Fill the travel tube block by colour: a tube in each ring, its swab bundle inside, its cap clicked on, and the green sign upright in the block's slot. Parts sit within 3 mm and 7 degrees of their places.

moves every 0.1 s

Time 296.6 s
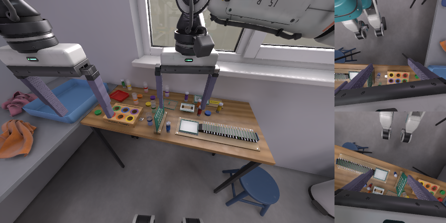C544 R513565322500600500400500503128e582508292 L443559306500600500400500503128e388490255

hold
B500500503
B500500510
B500500521
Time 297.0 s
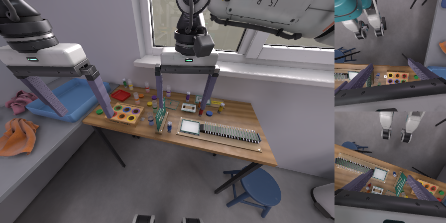C544 R513565322500600500400500503128e582508292 L443559306500600500400500503128e388490256

R499500500 B500500532
L499500500 B500500541
R499500500 B500500549
L499500499 B500500557
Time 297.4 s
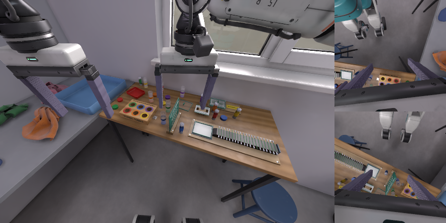C544 R513565322500600500400500503128e581508292 L443559306500600500400500503128e387490255

B500500564
B500500570
R499500500 B500500574
B500500576
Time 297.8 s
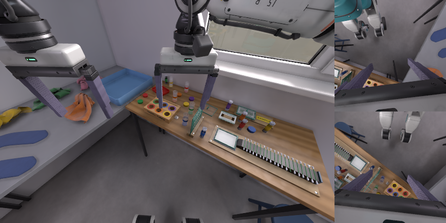C544 R513565322500600500400500503128e583508290 L443559305500600500400500503128e389491258

B500500578
B500500578
B500500576
B500500573
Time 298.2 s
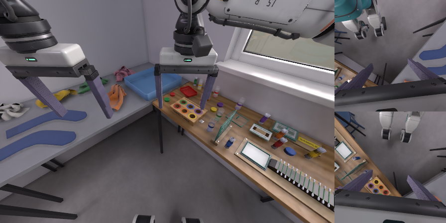C544 R513565322500600500400500503128e581508293 L443559305500600500400500503128e387491255

B500500569
B500500564
B500500557
R501500500 B500500549
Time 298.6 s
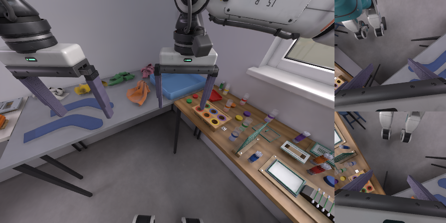C544 R513565322500600500400500503128e583508291 L443559305500600500400500503128e388491257

B500500540
B500500531
B500500521
R501500500 L501500501 B500500510
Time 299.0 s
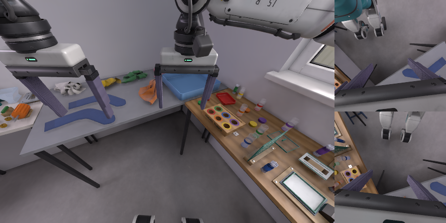C544 R513565322500600500400500503128e582508292 L443559305500600500400500503128e388491255

B503500502
R501500500 B512500498
B525500496
B537500495
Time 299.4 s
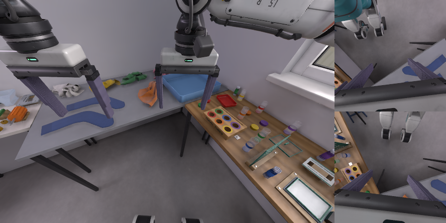C544 R513565322500600500400500503128e581508291 L443559306500600500400500503128e387490253

B547500493
B555499492
B560499492
B562500492
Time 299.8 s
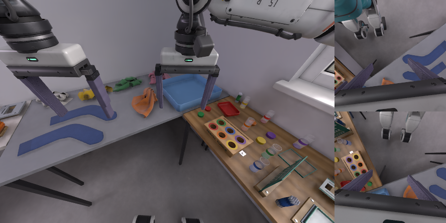C544 R513565322500600500400500503128e581508289 L443559306500600500400500503128e387490251

B563500491
B561499491
B556499492
B549500493
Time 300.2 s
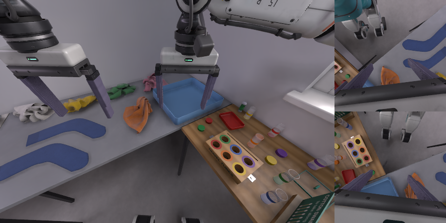C544 R513565322500600500400500503128e581508290 L443559306500600500400500503128e387490252

B540500494
B530500496
B518500497
hold
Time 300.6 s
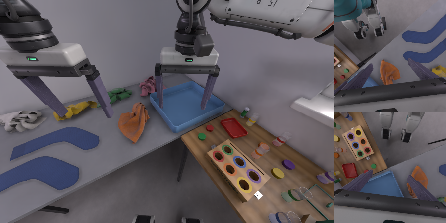C544 R513565322500600500400500503128e581508292 L443559306500600500400500503128e388490255

B500500494
B499500486
B500500475
L501500501 B501500465
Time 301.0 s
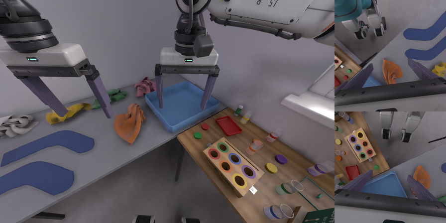C544 R513565322500600500400500503128e582508292 L443559306500600500400500503128e388490255

R501500500 L501500500 B501500457
B500500449
R501500500 L501500500 B500500442
B500500435
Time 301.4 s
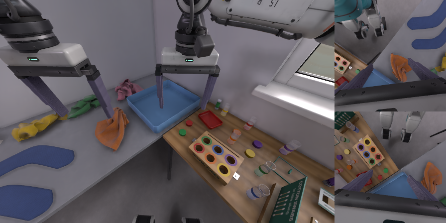C544 R514565322500600500400500503128e580508294 L444559306500600500400500503128e387490252

B500500430
B500500426
R501500499 L500500500 B501500423
B500500421
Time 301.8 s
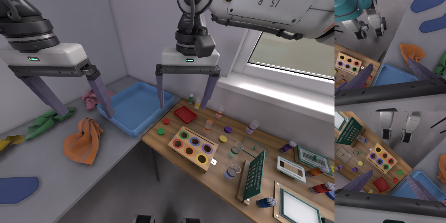C544 R514565322500600500400500503128e582508292 L444559306500600500400500503128e388490255

B500500421
B500500422
B500500424
B500500428
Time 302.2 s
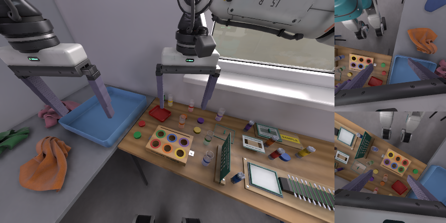C544 R514565322500600500400500503128e580508294 L444559306500600500400500503128e387490252

B500500432
B500500438
R499500500 B500500444
B500500452
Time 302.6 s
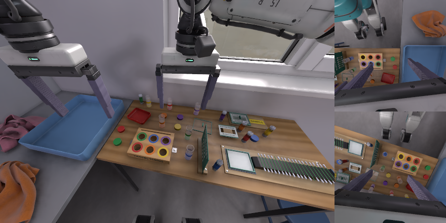C544 R514565322500600500400500503128e581508294 L443559306500600500400500503128e387490253

B500500460
B500500469
L499500500 B500500478
R499500500 B500500488
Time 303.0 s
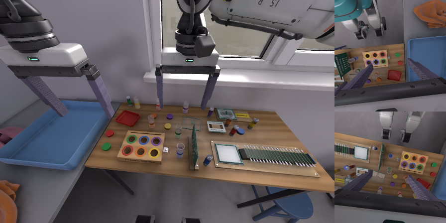C544 R514565322500600500400500503128e582508292 L443559306500600500400500503128e388490255

L499500499
R499500500
hold
hold
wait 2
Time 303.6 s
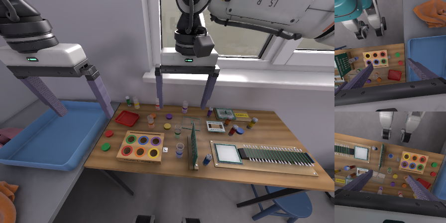C544 R513565322500600500400500503128e582508292 L443559306500600500400500503128e388490255

L498500500500499500500
L495499500501496500500
L492499501501493499500
L489498501502491499500e494501490
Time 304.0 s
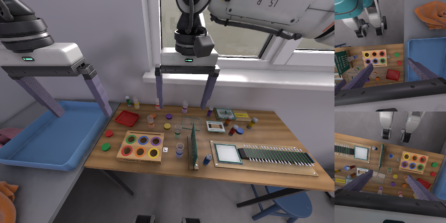C544 R513565322500600500400500503128e582508292 L441559306501600501400501497128e386491253

L486498501502488499500e493501486
L484498500502486498500e491503484
L481498500503484498500e489506482
L480499500503481497500e487508480
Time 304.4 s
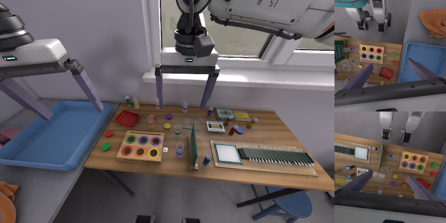C544 R513565322500600500400500503128e582508292 L434558306503600505403504476128e382493246

L479500499502479496500e486510479
L479501498502478495500e486512478
L481503497502477494500e485516478
L483505496502477492500e485520479
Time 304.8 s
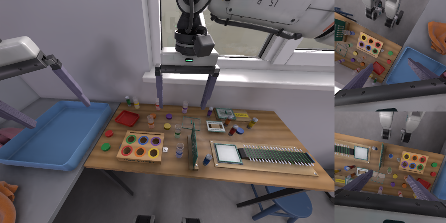C544 R513565322500600500400500503128e582508292 L425558305509599511417513445128e376499237

L486507496501476491500e485522480
L490509497500476490500e487524483
L495511497499477489500e488527486
L500512498498478488500e488530489
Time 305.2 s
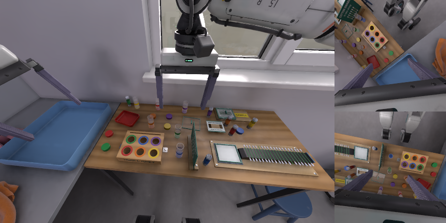C544 R513565322500600500400500503128e582508292 L421562303519597517445525420128e369510229

L506513499497479487500e489532493
L512513500496481487500e491533499
L518512501495483487500e493532504
L523512501495484487500e495533508
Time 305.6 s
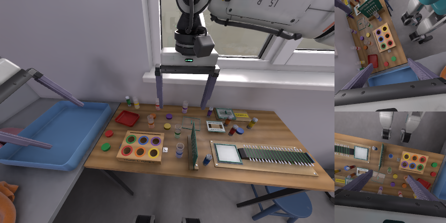C544 R513565322500600500400500503128e582508292 L426568303534592520477528407128e366525228

L528511501494486488500e497532514
L532508501493488489500
Re500500500 L535506501493490489500e501525522
Re500500500 L537504500493492491500e503518523
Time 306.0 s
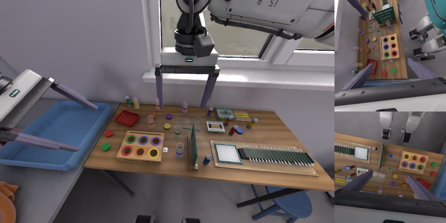C544 R513565322500600500400500503128e582508292 L440572304546587519500521402128e365538236

L539502498493493493500e505513528
L538502497493494495500e507511530
L537501495494496496500e509507530
L534500494494496497500e509504528
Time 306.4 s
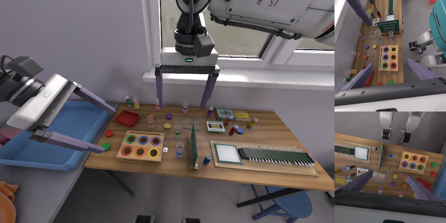C544 R513565322500600500400500503128e582508292 L457572303551585514510511401128e368543249

L532500492494497499500e510499528
L529501492495497501500e511493527
L525501492496497502500e509491523
L521502491497497502500e511491521
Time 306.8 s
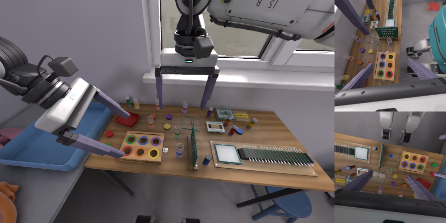C544 R513565322500600500400500503128e582508292 L468574300551586510514503401128e373542261

L518502491498497503500e510490519
Re500499500 L515502492498498503500e509488516
L512503493498498503500e508489513
L509503495499498503500e507491511
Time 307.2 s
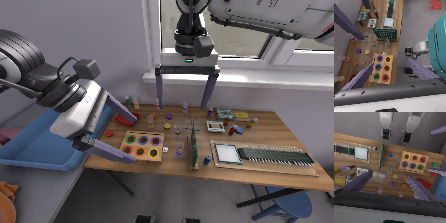C544 R513565322500600500400500503128e582508292 L476574296545589509519500402128e377536269

L507502496499498503500e507491510
L505502496499498502500e505491506
L503502497500499502500
L502501498
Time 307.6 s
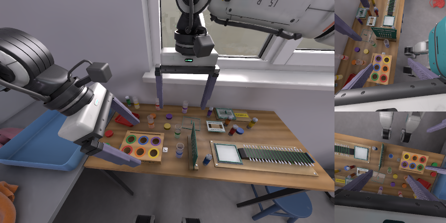C544 R513565322500600500400500503128e582508292 L479575295542590509522500402128e380533272

hold
L500500500500499500500
hold
hold
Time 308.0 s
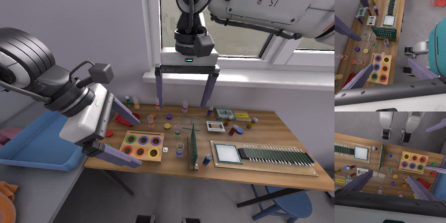C544 R513565322500600500400500503128e582508292 L479575294541591510522500403128e380532273

R501502501499506500500
R503504502498514500500 L500500500499501500500
R505506504496522501500
R506508506495529502491 L501500500
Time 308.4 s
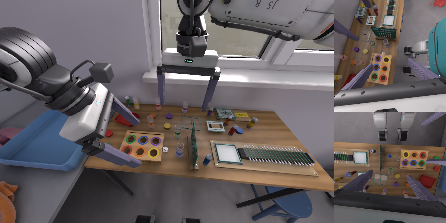C544 R515566323499600497403500522128e582509293 L479575295541591509522499402128e380533273

R507510509494534503500 L509504502
R507510511495536503476 L519509506500500500460
R507511513495537504500e511504498 L532515510500500500460
R507511514495537505474 L542519513500500500460
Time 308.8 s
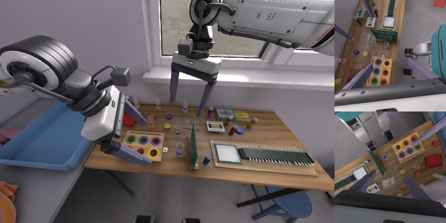C544 R517571328491599491428500570104e586511293 L487579297541591508522499402128e387533281

R507511516496537505500 L549523514e544504536
R506511517497537506486 L551526515501500500460e547506533
R506511519499537506500 L547527514501499499460e543511526
R507511520500536506487 L539527512501499499468e535512519
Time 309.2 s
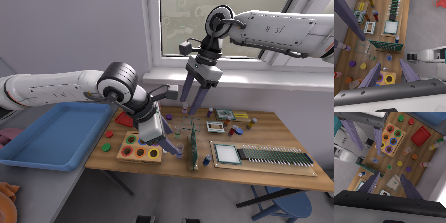C544 R520576334479598493471500596075e593515291 L506590303540591508521499402069e406538295

R506512521500537507500 L524522508
R506510522501537507487 L512515504
R506511523502537506500 L504508501
R505512525502537506500e508497495 L501504501
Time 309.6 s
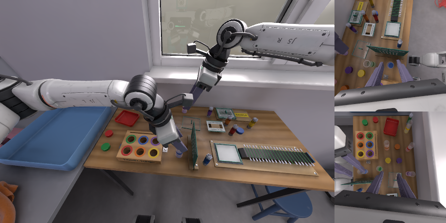C544 R523581345470595511533500594049e599516288 L515597306541591509522500402048e413540299

R505512526503537506500
R505512527504537505500
R506512529505537505500
R505512531506538504500 L500500500
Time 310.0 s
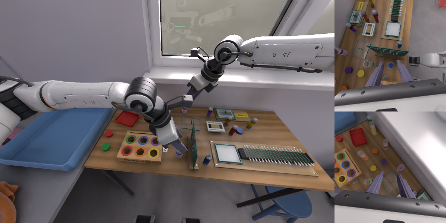C544 R525587357474591532579500562049e599514288 L515598306541591509522500402048e412540298

R505514532506538503500
R504514532506537502500
R504514531506534501500e464498514
R504514528506529500500e464502513
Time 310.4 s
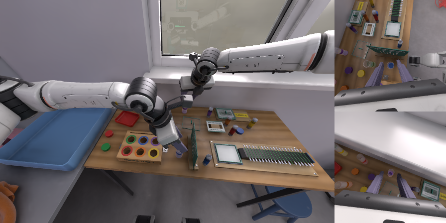C544 R526592370491587548598500518049e586512293 L515598306541591509522500402048e413540298

R503513520504520500500e473505510
R502511511502511500500
R501506505501505500500
R500504502
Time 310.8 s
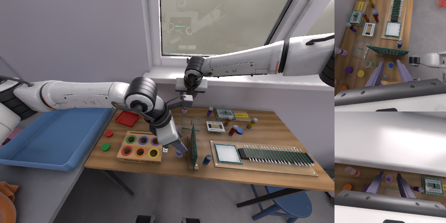C544 R527597377505585552600500491049e578515296 L515598306541591509522500402048e413540298

hold
hold
hold
L499510500
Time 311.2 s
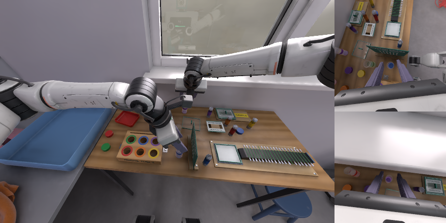C544 R527598378505585553600500491049e578515296 L515598306541591509522500402048e412540298

L499520501
L500523501
L500519500500500500479
L500512499
